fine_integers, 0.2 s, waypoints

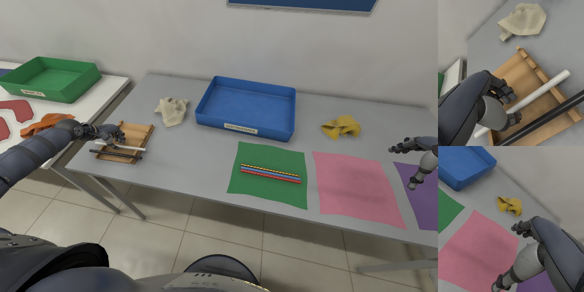R 462 -440 232, 0 0 -100, 100 -5 0, 96, tips 15 -12 123, 21 106 124, 4 106 125, -13 107 122, -28 104 102. L 524 529 40, 0 0 -100, -100 4 0, 22, tips 15 -28 125, 21 -65 126, 4 -66 125, -12 -66 121, -27 -68 109. Base. Head 10 52. Camera 124 13 648, 60 11 -79, 17 -98 0
46234,-43984,23182,-22734,-21680,45,9600,1496,-1203,12306,2111,10564,12424,395,10632,12533,-1254,10668,12163,-2815,10436,10223,52428,52923,4028,21694,-22653,27,2240,1524,-2825,12482,2089,-6537,12554,377,-6592,12547,-1222,-6599,12120,-2731,-6826,10948,0,0,0,1753,9091

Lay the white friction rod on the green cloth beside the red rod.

46235,-43984,23197,-22735,-21681,46,9600,1492,-1200,12307,2112,10562,12425,393,10631,12533,-1256,10666,12164,-2816,10434,10224,52438,52925,3015,21693,-22652,26,2271,1548,-2843,12483,2092,-6524,12555,379,-6597,12544,-1224,-6586,12122,-2727,-6844,10949,1,0,-2,1768,9088
